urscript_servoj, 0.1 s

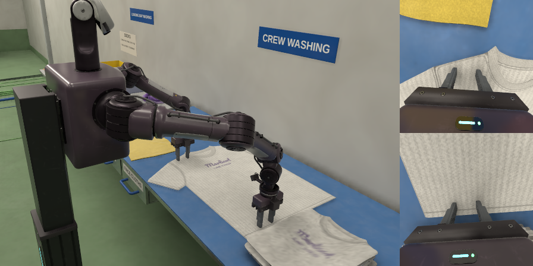R joints 85 36 -123 64 -55 11 33, 557 -318 835, 0 0 -100, 100 -1 0, 45. L joints 84 32 -122 62 -56 11 34, 569 291 836, 0 0 -100, 100 -1 0, 45. Torso joints 807. Base. Camera -240 -1032 1629, 52 76 -39, 83 -56 2
servoj([1.4837, 0.6334, -2.1470, 1.1196, -0.9634, 0.1910, 0.5818]) # right
rq_move(150) # right
servoj([1.4743, 0.5598, -2.1336, 1.0766, -0.9789, 0.1952, 0.5896]) # left
rq_move(151) # left
set_torso([0.807])
set_base([0.000, 0.000, 0.0000])

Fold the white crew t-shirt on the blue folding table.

servoj([1.4780, 0.6285, -2.1480, 1.1110, -0.9603, 0.1930, 0.5803]) # right
rq_move(149) # right
servoj([1.4712, 0.5571, -2.1340, 1.0718, -0.9775, 0.1960, 0.5888]) # left
